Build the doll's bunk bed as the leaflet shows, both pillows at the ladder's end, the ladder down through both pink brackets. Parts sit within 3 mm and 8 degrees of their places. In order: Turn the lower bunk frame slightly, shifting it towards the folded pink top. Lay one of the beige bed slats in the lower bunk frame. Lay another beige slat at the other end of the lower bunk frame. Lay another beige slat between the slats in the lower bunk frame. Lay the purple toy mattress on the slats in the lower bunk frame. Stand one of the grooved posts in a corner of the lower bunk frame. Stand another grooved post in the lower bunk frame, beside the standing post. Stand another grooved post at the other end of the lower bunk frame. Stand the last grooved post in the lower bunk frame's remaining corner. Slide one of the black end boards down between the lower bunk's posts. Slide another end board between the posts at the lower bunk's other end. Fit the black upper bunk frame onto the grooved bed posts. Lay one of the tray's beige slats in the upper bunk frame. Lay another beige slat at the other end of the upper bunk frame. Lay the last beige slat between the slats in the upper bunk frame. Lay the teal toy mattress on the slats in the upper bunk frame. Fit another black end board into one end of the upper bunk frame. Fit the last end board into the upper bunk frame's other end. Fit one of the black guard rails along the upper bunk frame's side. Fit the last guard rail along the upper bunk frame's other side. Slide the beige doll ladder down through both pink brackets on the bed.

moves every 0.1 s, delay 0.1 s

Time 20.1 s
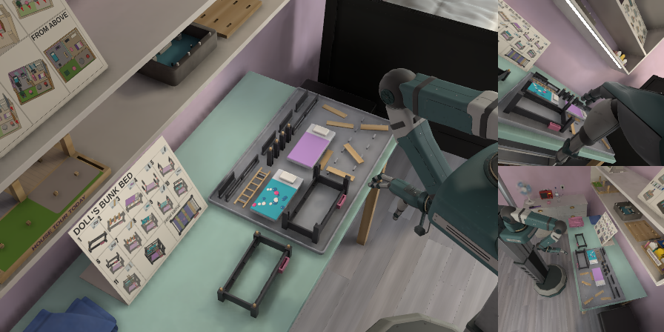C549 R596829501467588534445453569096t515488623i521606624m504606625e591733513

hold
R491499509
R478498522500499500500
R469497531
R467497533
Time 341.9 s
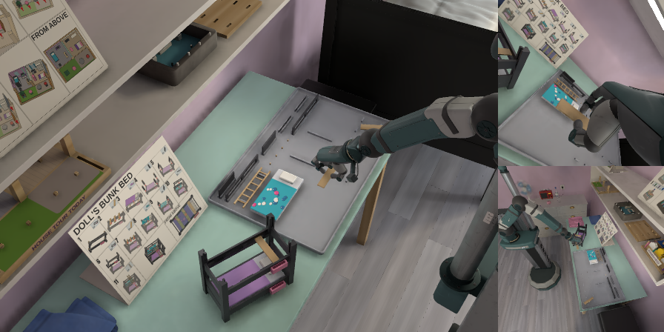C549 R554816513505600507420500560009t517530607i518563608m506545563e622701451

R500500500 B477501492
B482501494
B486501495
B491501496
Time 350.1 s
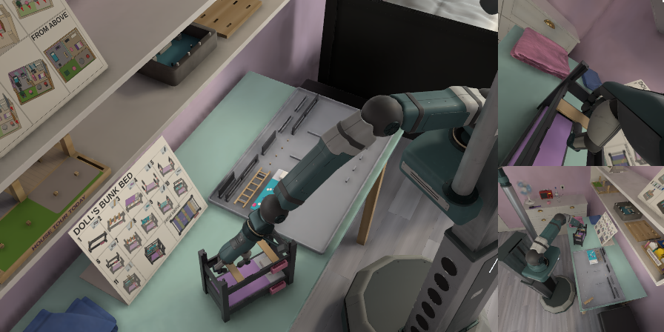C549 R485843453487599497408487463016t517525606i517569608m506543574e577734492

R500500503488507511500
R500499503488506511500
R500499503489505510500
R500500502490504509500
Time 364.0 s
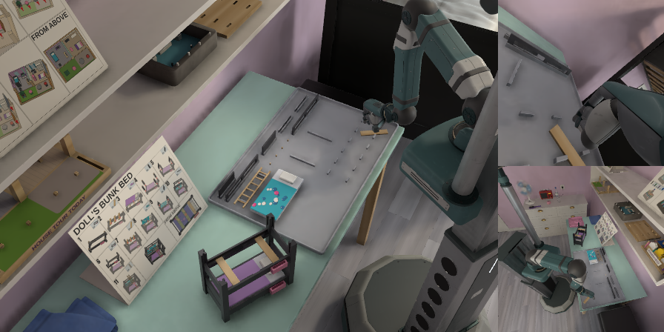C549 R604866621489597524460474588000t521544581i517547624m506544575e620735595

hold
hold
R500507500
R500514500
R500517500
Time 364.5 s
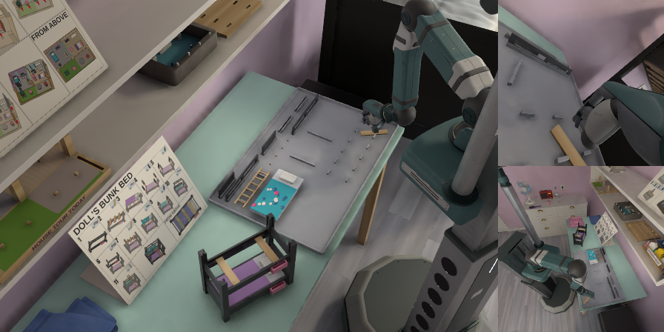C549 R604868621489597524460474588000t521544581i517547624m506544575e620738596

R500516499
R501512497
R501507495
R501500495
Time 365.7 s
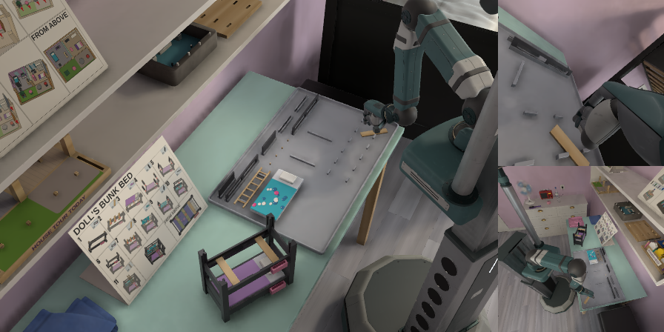C549 R604865619489597523460474588000t521544581i517547624m506544575e620734595

hold
R516501501500504500500
R533501502500508500500
R538502504500509500500
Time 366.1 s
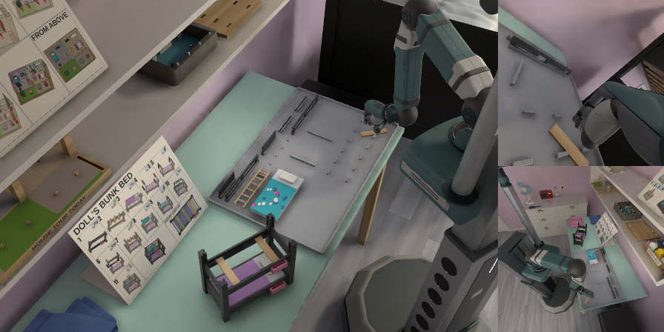C549 R609865620490597524464474590000t521544581i517547624m506544575e624734597

R536502506500509500500
R536502503500509500500
R534502498500509500500
R522501498
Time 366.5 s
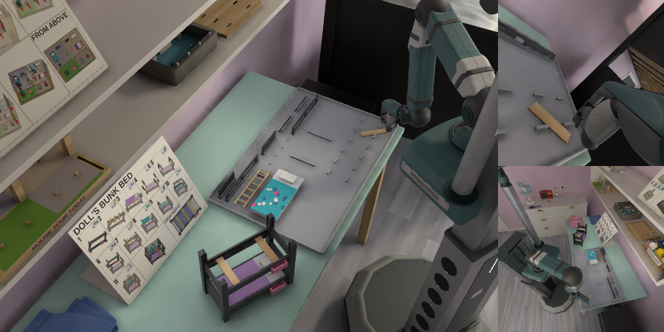C549 R624865621493597525477474594000t521544581i517547624m506544575e635736601

R508500500500502499500
R502500500
R501500500
hold
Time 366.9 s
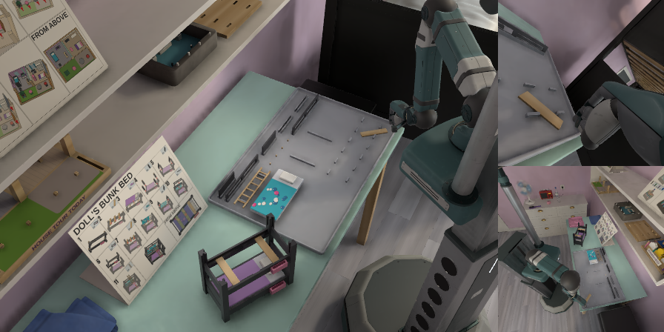C549 R628866620495597525480474594000t521544581i517547624m506544575e636736601

hold
R500500501
hold
R500500501
hold
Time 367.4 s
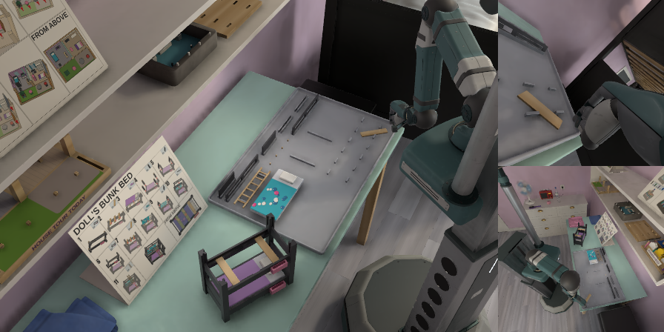C549 R628866621495597525480474594000t521544581i517547624m506544575e636736601

hold
hold
R499505503
R498510506
R498512507500500500500
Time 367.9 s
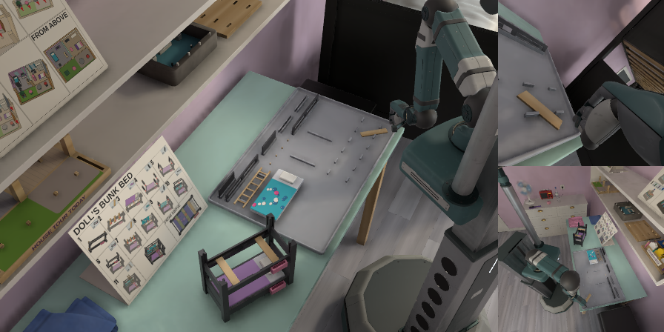C549 R628867622495597525480474594000t521544581i517547624m506544575e636738602

R498512506
R498513503
R497514500500499500500
R494509499500498500500
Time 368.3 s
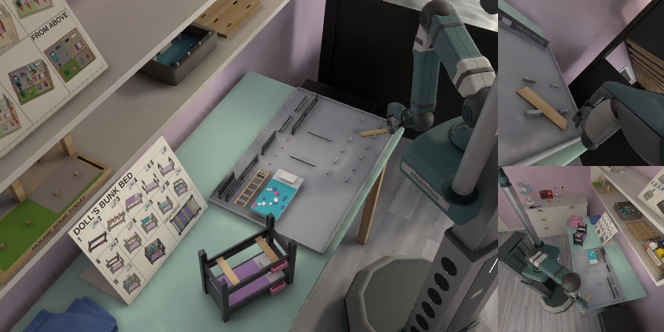C549 R627873624494597525479474594000t521544581i517547624m506544575e635744603

R491503497500497500500
R491500494500497500500
R492500492500497500500
R489500493500497500500
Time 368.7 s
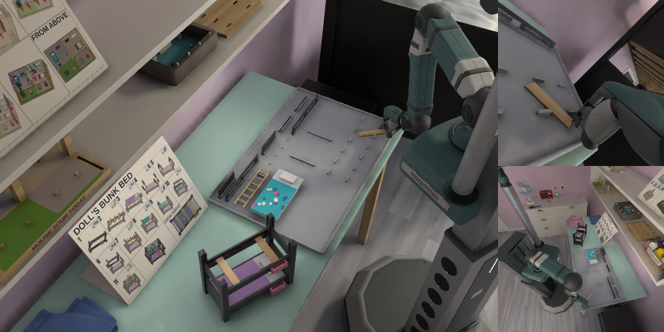C549 R624874622494597525476474593000t521544581i517547624m506544575e632745602

R487500495500496500500
R490497497
R494491498
R499479496
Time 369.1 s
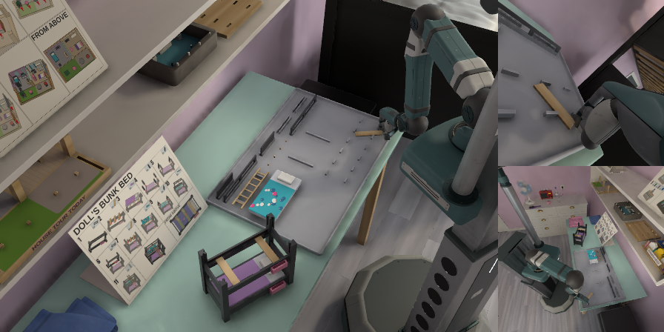C549 R620873620493597525472474592000t521544581i517548625m506544575e629743601

R502471494
R501479496
R500493498
hold
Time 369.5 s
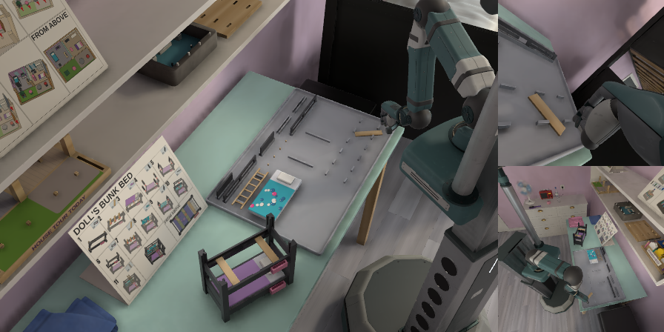C549 R620864618493597525472474592000t521544581i517547624m506544575e630735599

hold
hold
R500500500500500500500
hold
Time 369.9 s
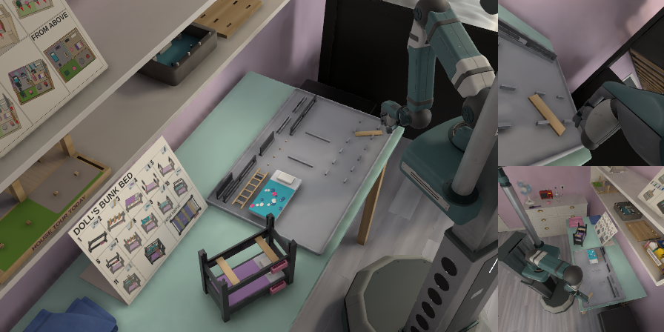C549 R620864618493597525472474592000t521544581i517547624m506544575e630735599

hold
hold
hold
hold
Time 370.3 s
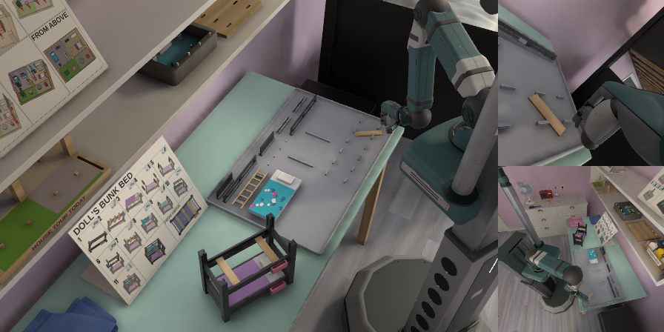C549 R620864618493597525472474592000t521544581i517547624m506544575e630735599

hold
Ri500502501
Rt499500509i498512503
Rt497488533i497531505
Rt495462543i498542502
Rt496450532i499540498
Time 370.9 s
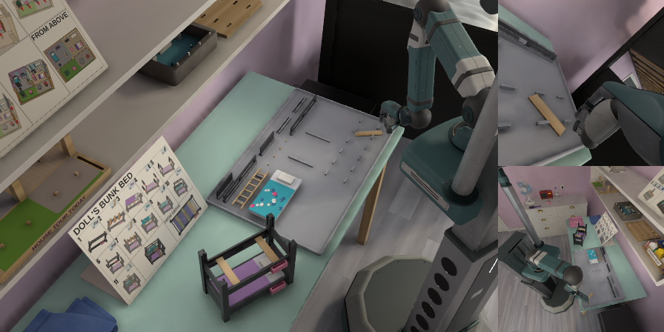C549 R620864618493597525472474592010t518534612i515574629m506544575e630735599

Rt497457513i500531495
hold
Rt499489498
Ri501503499
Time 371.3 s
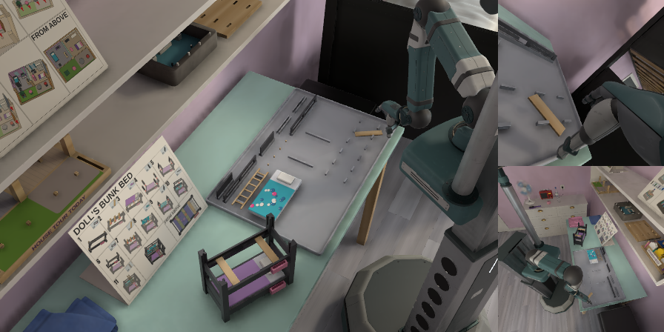C549 R620864618493597525472474592069t515490624i515605624m506544575e630735599

hold
R498498505t500503501i500498501
R494492518t500508502i500495501m500500498
R489486530t501500500i500498500m500500499
R487482537t500499500i500501500
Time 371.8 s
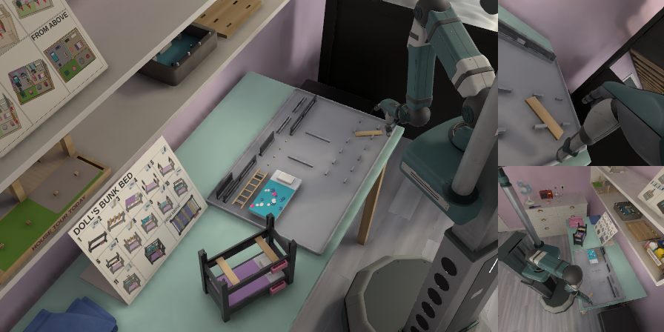C549 R618862624492597525472474592064t515493625i515600625m506544574e630730598

R487483535m500500501
R492490521
hold
R500499501
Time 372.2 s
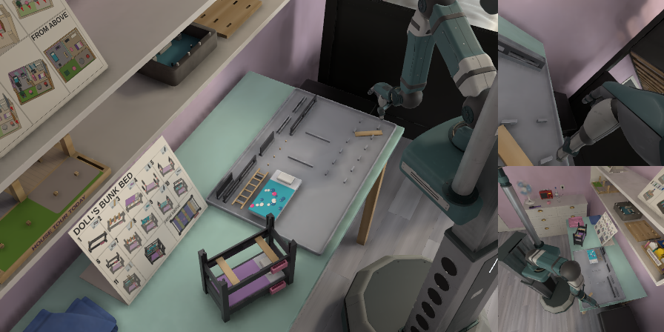C549 R614857635492597525471474592067t515491624i515603625m506544574e630725596

hold
B500500501
B500500508
R500500499500500500500 B500500519
B500500532
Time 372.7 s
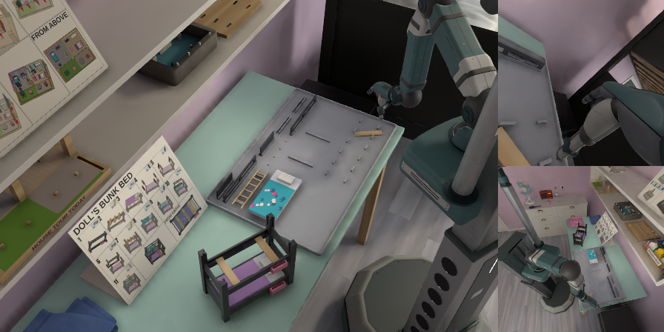C549 R612857634492597525470474592067t515491624i515603625m506544574e628725595

R499500499 B500500543
B500500553
B500500561
B500500568
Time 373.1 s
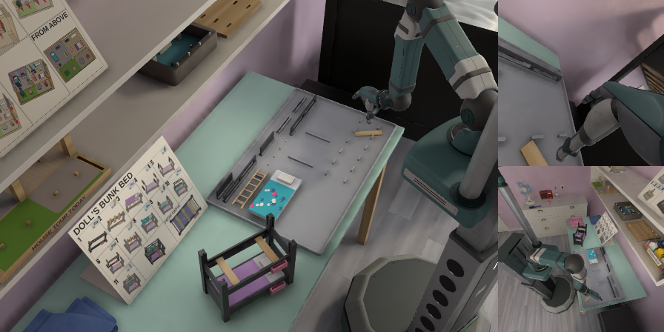C549 R595857626488597523458474587067t515491624i515603625m506544574e615725589

B500500574
R499500500 B500500577
B500500577
B500500576
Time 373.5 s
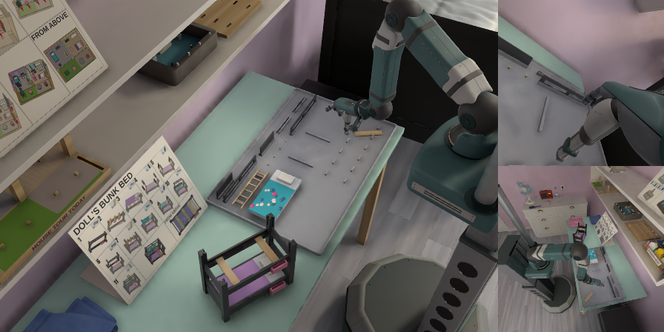C549 R570857609484597520439474575067t515491624i515603625m506544574e598725576

B500500574
B500500570
B500500563
B500500554
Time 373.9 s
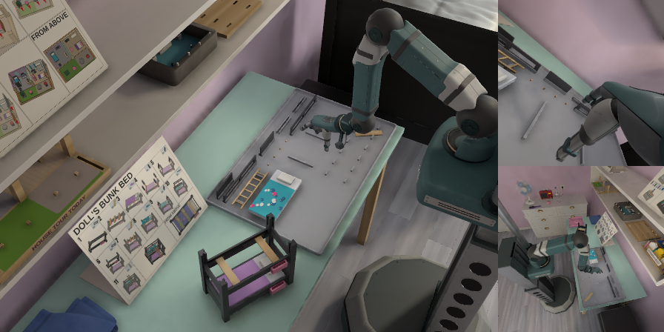C549 R550857586480597516424474560067t515491624i515603625m506544574e585725561

B500500545
R501500500 B500500534
B500500522
R500500501 B500500510
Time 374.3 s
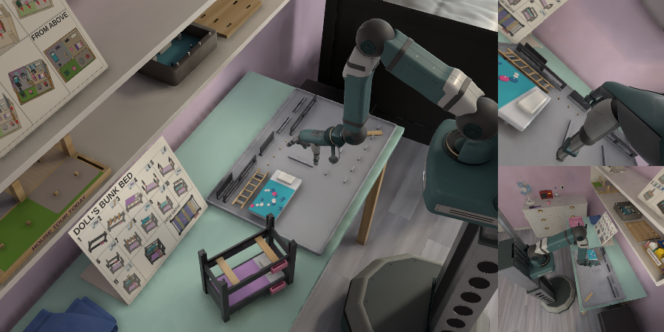C549 R542857572478597513418474550067t515491624i515603625m506544574e580725553

R500500501 B506500509
B518500519
B533501534
B545502548
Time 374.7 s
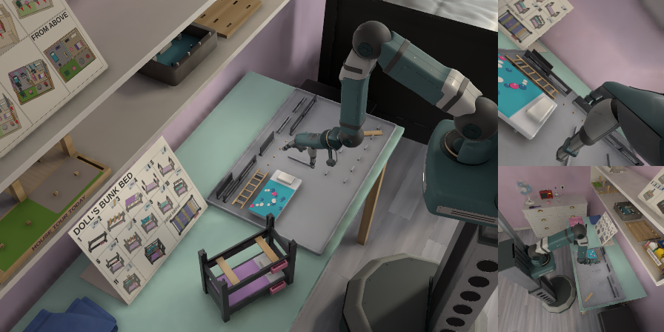C549 R534857568477597512415474547067t515491624i515603625m506544574e570725550

R498501499 B554503557
B558503561
B558503562
B554503558
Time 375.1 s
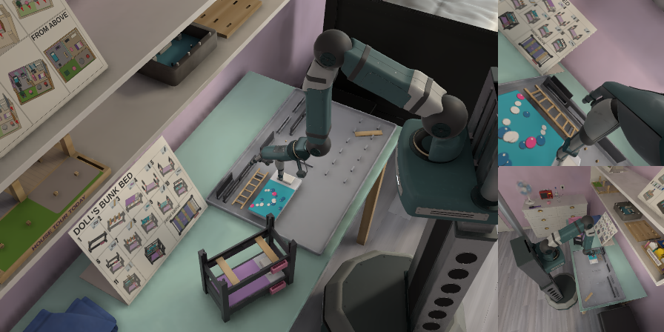C549 R503857550475597508409474531067t515491624i515603625m506544574e540725538

B546502549
B533501535
B519501520
R502498501
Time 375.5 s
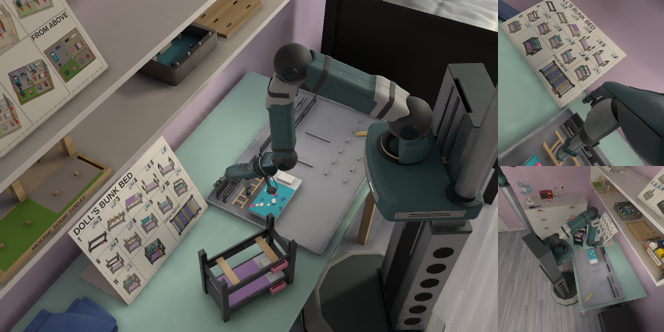C549 R481857532475597505405474519067t515491624i515603625m506544574e523725528

hold
hold
hold
hold
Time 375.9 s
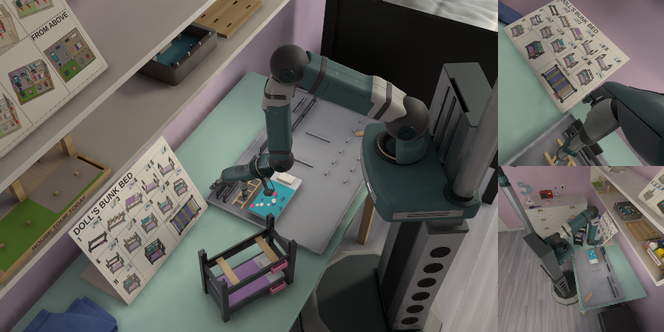C549 R481857532475597505405474518067t515491624i515603625m506544574e523725528

R506500522500505499500t500512501i500488501
R513499543500511498500t500513500i500487500
R518499551499513498500t500511498i500488496
R520500550499513498500t500508493i500490488
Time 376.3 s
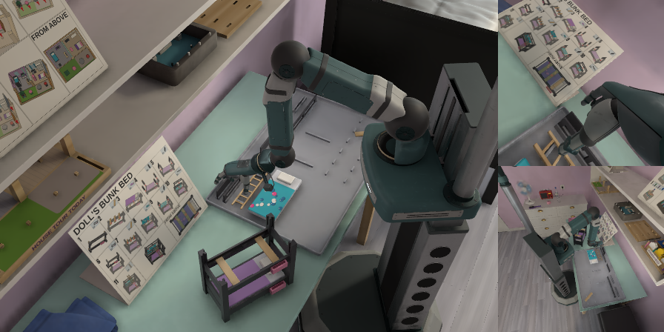C549 R484857544477597507407476528050t515502625i515590625m506544574e526724537

R522500549500513498500t500510487i501489483
R524500550500513498500t500511484i501490486
R527500549499513498500t501511488i501490493
R530500547499513497500i500497498
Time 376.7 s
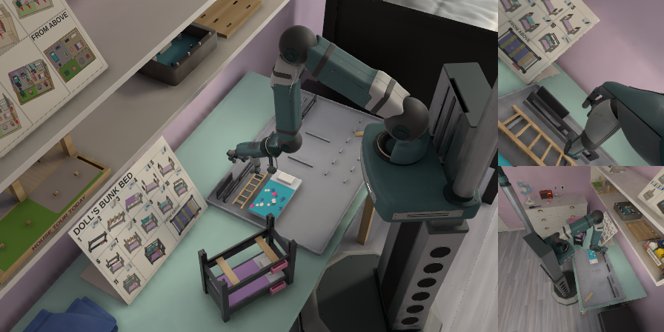C549 R494857564481598509414479546031t516515610i516577608m506544574e532723551

R532499545499513497500t500503498i500496500
R534499544499513498500i500499500
R537500542499514498500t500502499i501497499m500500499
R539500540499514498500t500499500i500499500m501500500
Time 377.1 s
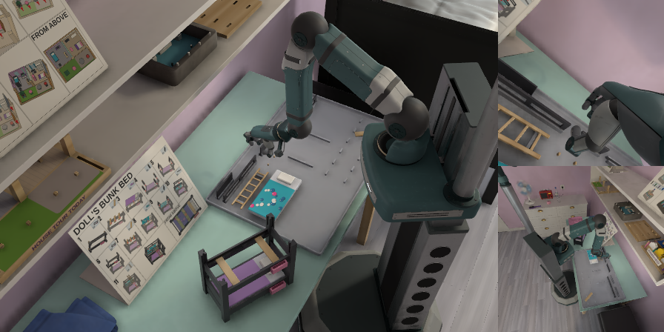C549 R508857582486599510424483563024t516519607i517572608m506544574e542721563

R541500538499513498500t500502499i500497499m500500499
R542500536499513498500t501502500i500500501m500500501
R544500534499514498500t500501500i500499500m500499500
R546500532498514498500t501502500i500501500
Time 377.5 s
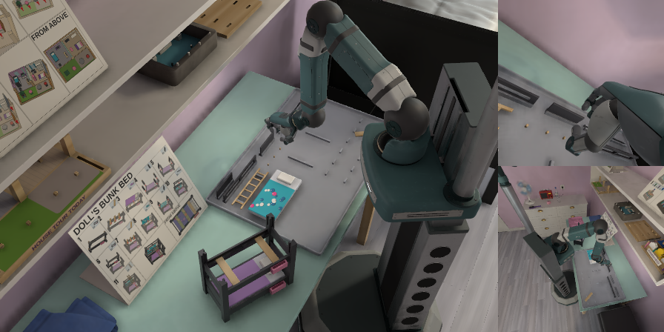C549 R526857598491599510438486577021t517521606i517570607m506544574e553720573

R548499529498514498500t500501500i500501500
R549499527498514498500
R550500524498514498500m500501500
R552500522498514498500
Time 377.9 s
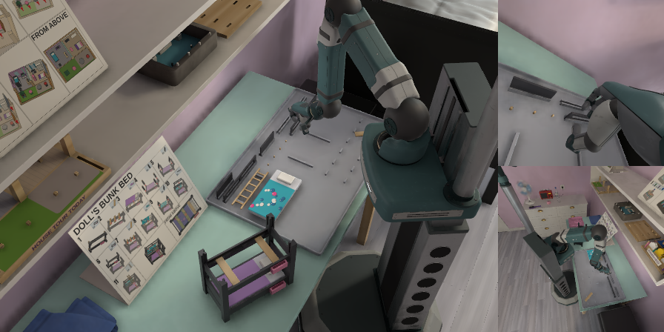C549 R546857609495600508455490589020t517522606i517571607m506543574e567719581

R553500519498514499500
R554500515498514499500
R555500512498514499500
R555499510498514499500
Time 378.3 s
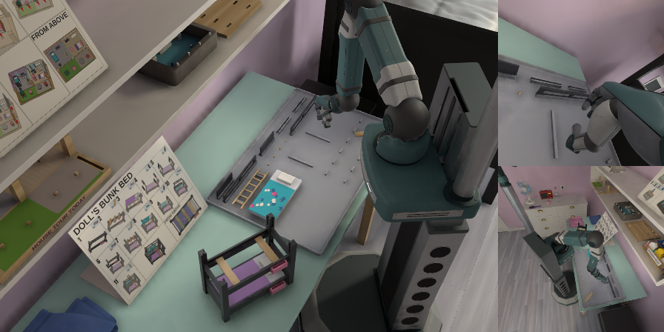C549 R568857616498600506475494597020t517522606i517571607m506544574e582718586

R555499507498514499500
R556500504498514499500
R555502501498514499500
R552506498497513499500
